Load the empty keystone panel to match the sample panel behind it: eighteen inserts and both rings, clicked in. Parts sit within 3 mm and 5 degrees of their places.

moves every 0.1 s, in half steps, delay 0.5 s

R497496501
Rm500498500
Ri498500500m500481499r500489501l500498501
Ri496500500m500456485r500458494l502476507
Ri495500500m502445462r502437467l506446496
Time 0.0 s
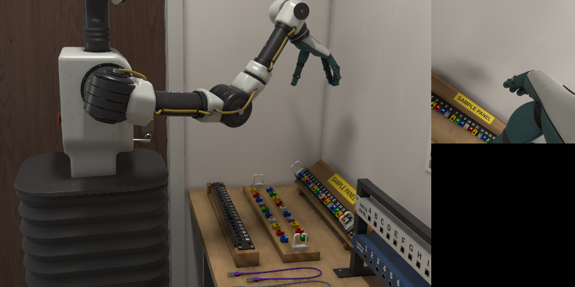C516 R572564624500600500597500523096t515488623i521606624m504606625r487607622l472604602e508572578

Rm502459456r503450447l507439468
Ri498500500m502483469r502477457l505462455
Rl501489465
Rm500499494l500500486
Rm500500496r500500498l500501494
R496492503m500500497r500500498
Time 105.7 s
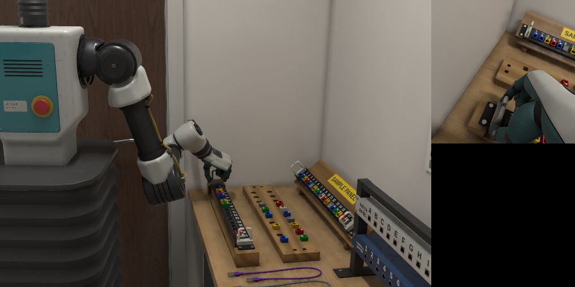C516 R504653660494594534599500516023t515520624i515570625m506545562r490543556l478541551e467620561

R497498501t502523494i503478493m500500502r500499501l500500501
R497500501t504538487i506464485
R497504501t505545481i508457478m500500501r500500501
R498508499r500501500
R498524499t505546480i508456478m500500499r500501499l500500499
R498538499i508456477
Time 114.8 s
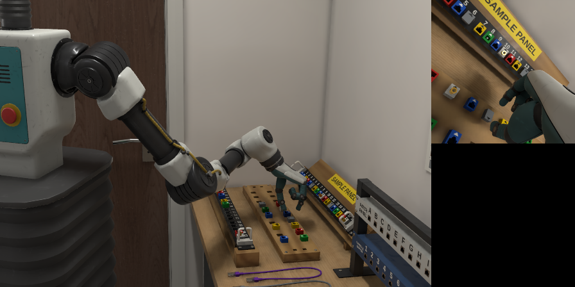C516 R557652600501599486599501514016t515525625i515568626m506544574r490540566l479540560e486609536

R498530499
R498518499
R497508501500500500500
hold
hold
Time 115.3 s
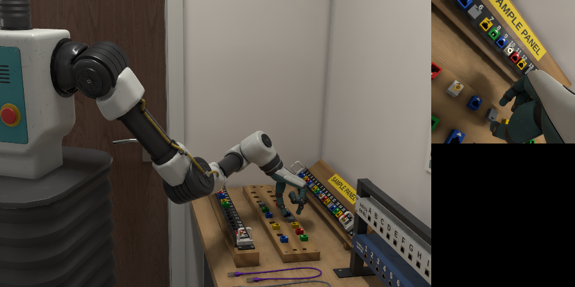C516 R557656600503598483599500516016t515525625i515568626m506544574r490540566l478539560e484609538

hold
R497498498t501506500i501494500
R497498496
R497498496t501506500i501493500
Rt500505500i499498499
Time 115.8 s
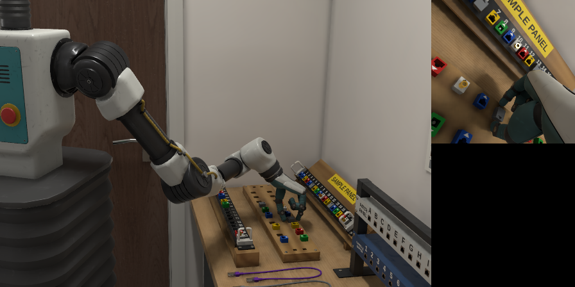C516 R557660601503598483599500516016t514525625i515568626m506544574r490540566l478539560e483610540

Rt500503499i500493498
Rt501507498i501489497m500500499r500500498l501501498
Rt501507497m500500497r500500497
Rt501509498i501492498r500500497l501500497
Rt501510497i502491497m500500497r500500497l500500497
R498496499t501511497i502490497m500500497r500500497
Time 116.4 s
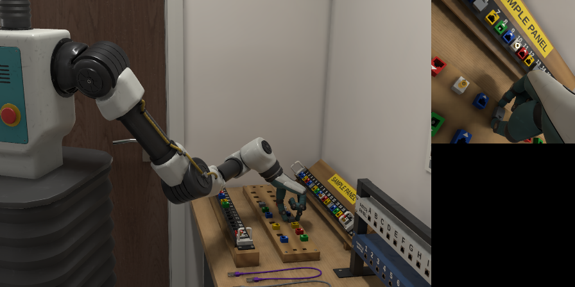C516 R557660600503599483599500516010t515529625i515566627m506544574r490540566l478539560e483610539

R498490499t501512497i502489497m500500497r500500497l500500498
R497480501t501511497m500500497r500500497l501501498
R497460501
R497446498499498502500m500500497r500501497l500501498
R488452489490482510500
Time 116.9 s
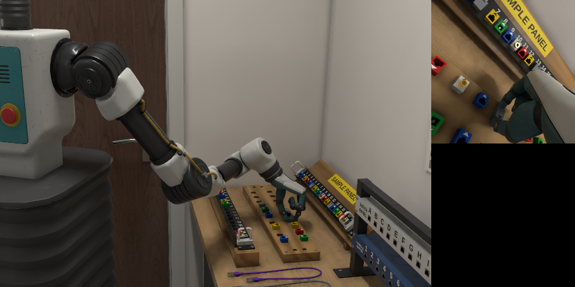C516 R557660600503598483599500516006t515531624i516561625m507544571r490540563l479539557e483610539

R479468479478462522500m500500497l500501498
R468478471470440534500m500500497r499501499
R462478470467428539500
R457476470469418540500
R456478471473412540500m500501500r500501499l500500499
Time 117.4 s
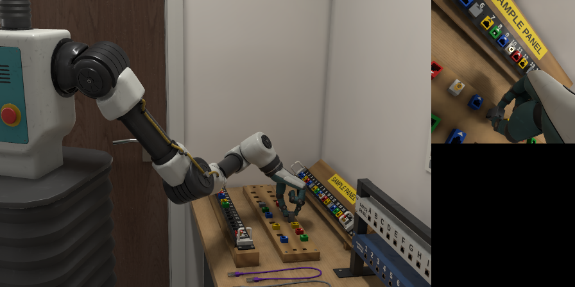C516 R557655600502598483599500516006t515532624i516561626m507544567r490541559l479540553e484609538

R456480473479408538500
R455482475486404538500
R455486477491400536500
R456490480496400537500
R454494484501398535500
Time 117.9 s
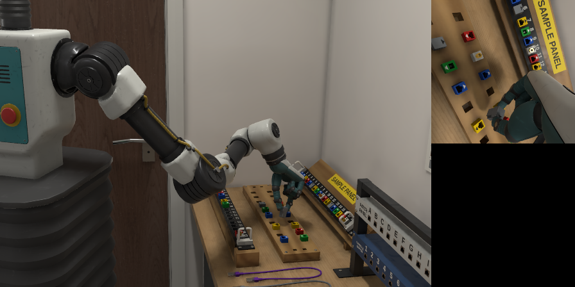C516 R549649593492591460577531556006t515532624i516561626m507544563r490542557l479541552e491605532

R455498486508398534500
R453500490516396534500
R452504492521396532500
R448506494525396532500
R445506497532396534500
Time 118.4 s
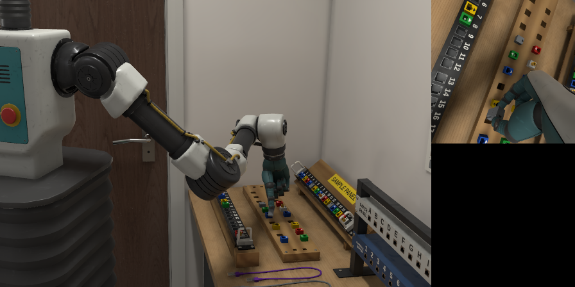C516 R540646587505585447504553585006t515532624i516561626m507545563r490543556l478541551e499599524

R441504499539398533500
R438502500543400533500
R443498500543412530500
R450496500539426529500
R468504500524456518500
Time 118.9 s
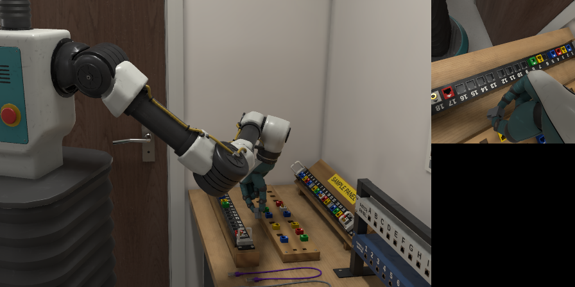C516 R529647586520593470426534558006t515532624i516561626m507545563r490543556l478541551e503595519

R484516500
R493516501501496503500
hold
R500498500500500500500
hold
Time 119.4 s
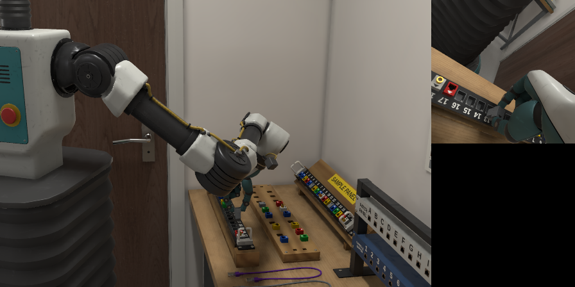C516 R515648587502599513400503493006t515532624i516561626m507545563r490543556l478541551e504593516

hold
R500498500500502504500
R500500500500504509500t502510497r500501500
R500506500
R498512499
R498520499
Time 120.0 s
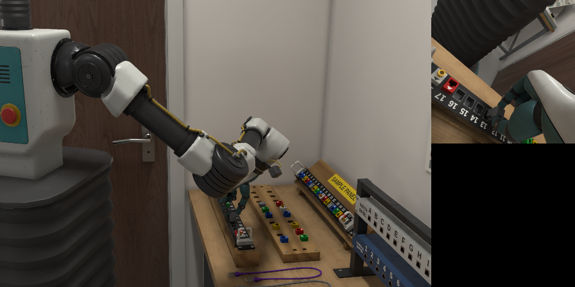C516 R513650587497598517401500484006t515532624i516561626m507545563r490543556l478541551e502595517

R498522499
R497516501
R497506501
hold
hold
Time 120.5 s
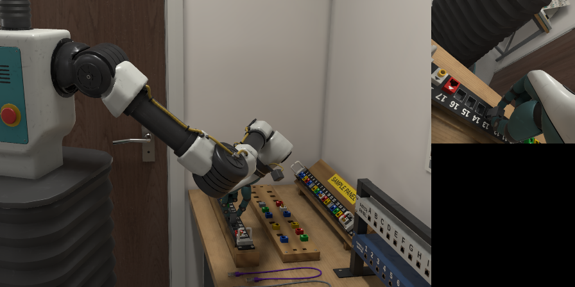C516 R514652587493598517401496486006t516532624i516561626m507545563r490543556l478541551e502596518

hold
hold
R499496497
hold
hold
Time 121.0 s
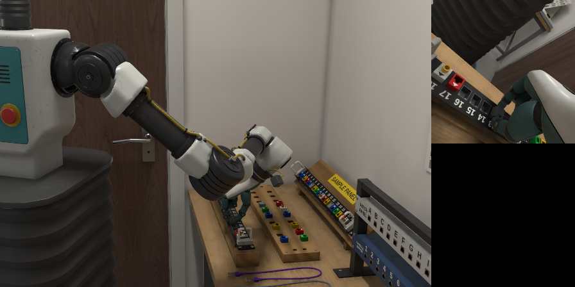C516 R514655587493598517401496486006t516532624i516561626m507545563r490543556l478541551e500598520

hold
Rt501505499i501494498
Rt500501500i500500501
Rt500498500i500502500
Rt500496500i500504500
Rt500494500i500506499m500500502r500499502l500499501
Ri499506499m500501504r500498505l501498505
R497498501502500501500t500498500i499503500m500498508r500499504l500499504
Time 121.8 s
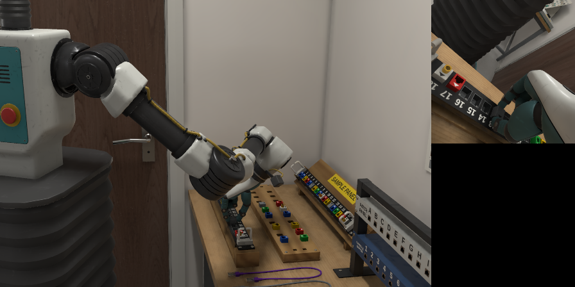C516 R514655587493598517401496486006t516532624i516561626m507545563r490543556l478541551e501597519

Rm500498508r500497504l500499503
R496488500501500498500m500498505r500498504l500499504
R494474499500498496500m499500502
R483470497499498493500m499501502l501500504
R466480495499498493500r500500502l501500502
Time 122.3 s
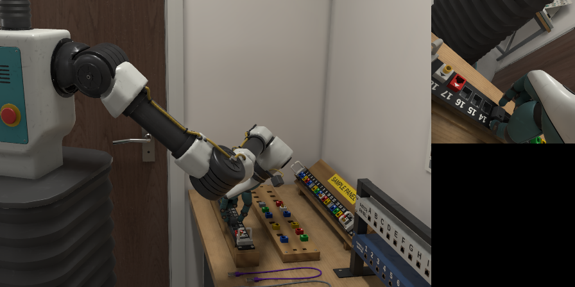C516 R514655587493598517401496486016t516526624i516568625m507545565r490542558l478540552e501597519

R460494494
R473506494m500500501
R492514498r500501501
R503522499500500500500
R503524499t500499500
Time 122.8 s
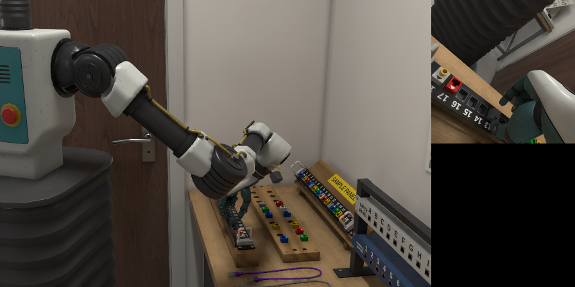C516 R513652587495598518401498485016t516525624i515569626m506543573r490540564l478539558e502596517

Rt500498501
Rt501496502
R499520502
Rt502495502
Rt503494502
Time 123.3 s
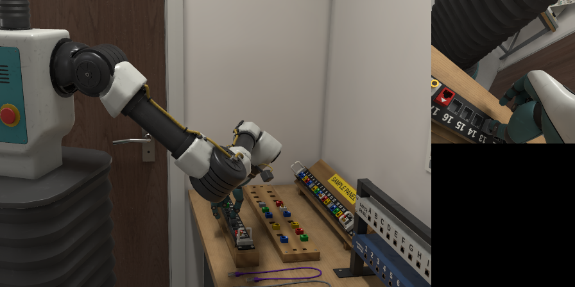C516 R509653586498598518401501485014t515527624i515569626m506543574r490540566l479539560e501596514

R495512502t503493502
R495504502t503492503
R495492502t503492502
R496482503498504503500t503492502
R504476509500526504500
R513476518499554506500t499502500
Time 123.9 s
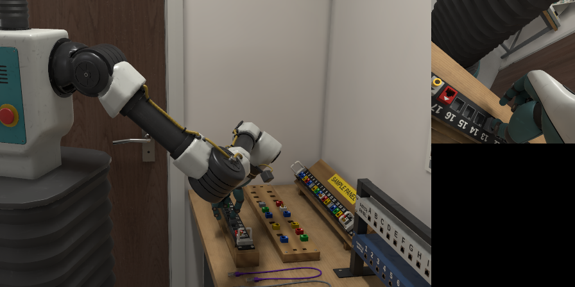C516 R509653586499598518401502485012t514529623i515569626m506543574r490540566l479539560e501596514

R524482527498578508500t498504499
R529490534500592509500t498505499
R534494537500600509500
R534496537501600507500
R534496537501596507500
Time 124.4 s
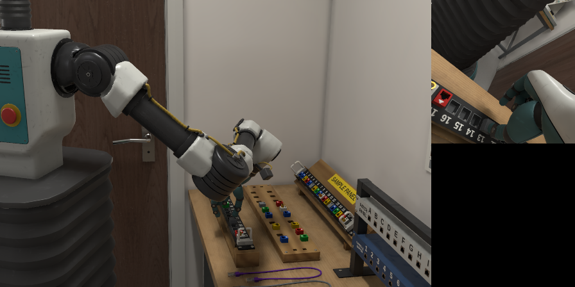C516 R509651587498598517400500490021t517520626i515569626m506543574r490540566l479539560e503594512

R531498538501592507500
R531498538501590507500
R531498535501590507500
R531496535499590506500
R532496536499592506500
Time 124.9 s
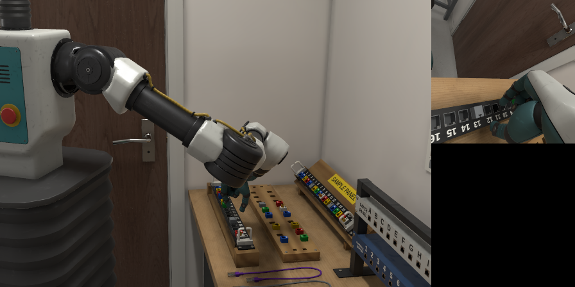C516 R516649594504599515420494560016t515525625i515569626m506543574r490540566l479539560e509582503

R533496539499596506500
R536498538499598506500
R537498541499602506500
R538500539497600505500
R536504538497600505500
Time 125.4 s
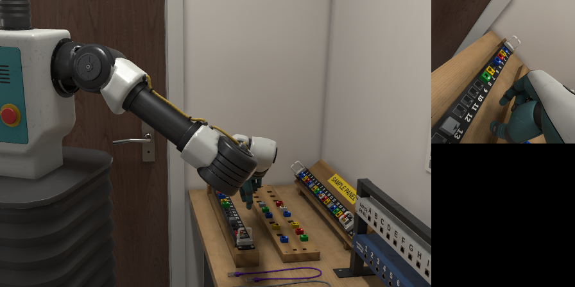C516 R525649602506599510482492598016t515525625i515569626m506543574r490540566l479539560e504588499

R534510537497600505500
R528518532497598505500
R520524522497590505500
R511532513497570505500
R504536505499538502500
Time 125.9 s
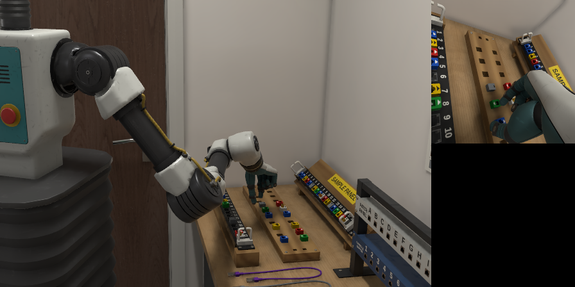C516 R534649611505600504558494581016t515525625i515569626m506543574r490540566l479539560e487609515

R500536500
R497526498
R497514498
hold
hold
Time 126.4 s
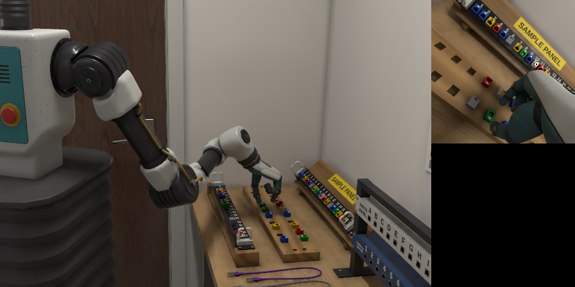C516 R540654617500600501598500521016t515525625i515569626m506543574r490540566l479539560e475614542

hold
hold
hold
R497496498
hold
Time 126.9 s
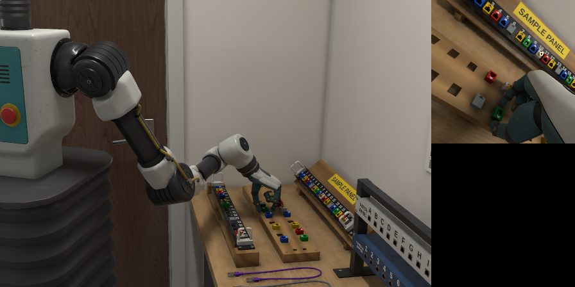C516 R540660617500600501599500516016t515525625i515569626m506543574r490540566l479539560e473614544

hold
R498496499
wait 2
Rt500506500i500494500
hold
Rt500506500i500493500
Rt500506499i501493499
Rt500501499i501493499
Rt500505498i500495498
Rt501510497i501492497m500500498r500500498l500501498
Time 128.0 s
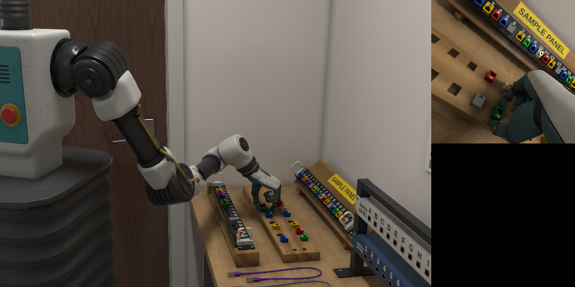C516 R540660617500600500599500516012t515528625i515566626m506543574r490540566l479539560e473614544

Rt501515496i501489496m500500497r500500497l501500497
R498492499l501500497
R498486499i502489497m500500497r500500497l501500497
R498472499t501512497m500500497r500500497
R497454501m500500497r500500497l500500498
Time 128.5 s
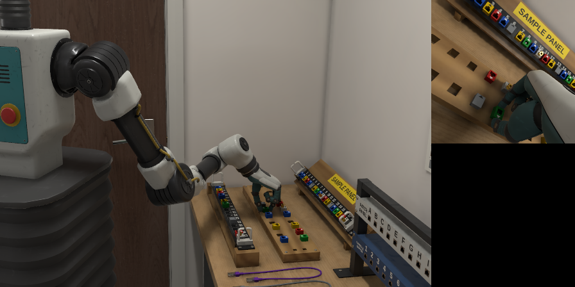C516 R540660617500600500599500516007t515530624i515561625m506544574r490540566l479539560e473614544

R498442499500488500500i502488496m500500497r500500497l500500498
R499446497500462500500
R501454487500434500500m500500497r500501497l500501498
R500460475500414500500
R499466465500404500500m500500497
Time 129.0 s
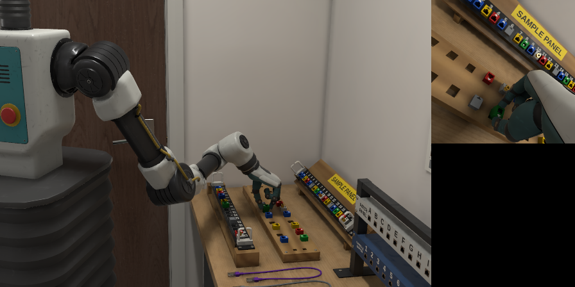C516 R540657617500600500599500516006t515532624i516561626m506544570r490540561l480539555e473614544

R496478459500400500500t502512496m500500497r499501499l500501499
R494488458500400500500
R491492458499402502500
R489494457501404503500m500501499r500501499l500501499
R485496457501408503500
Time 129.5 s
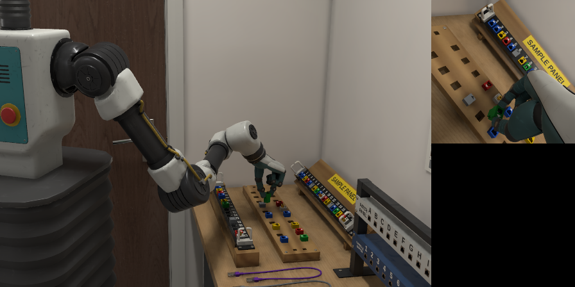C516 R541646614500600500583500556006t515532625i516561626m506544566r491541558l479540552e482612532

R480496457502410501500
R474496456502410501500
R466496454501408503500
R458496452499404502500
R450496450499400502500
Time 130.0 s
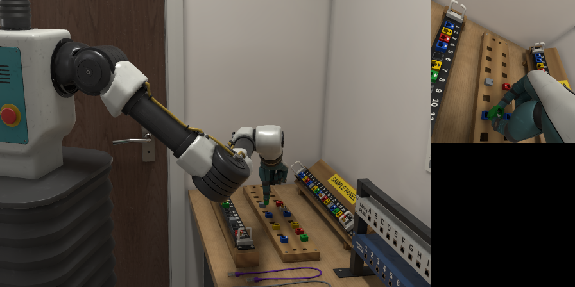C516 R539645604500600499516501599006t516532624i516561626m506545563r490542556l478542551e502594508

R443496446499400502500
R440498444499400502500
R441498445499400502500
R445500447499400502500
R455506454499408502500
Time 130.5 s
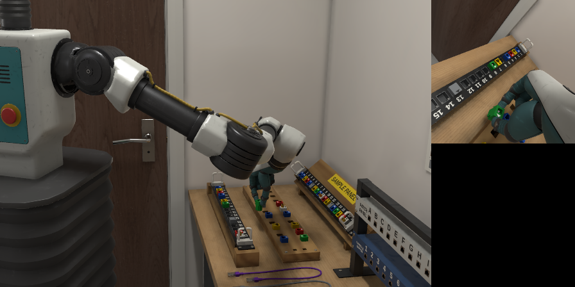C516 R532645593501600500444501583006t516532624i516561626m506545563r490542556l478542551e511580506

R464514462497418501500
R479520477497446501500
R488524489
R497518496
hold
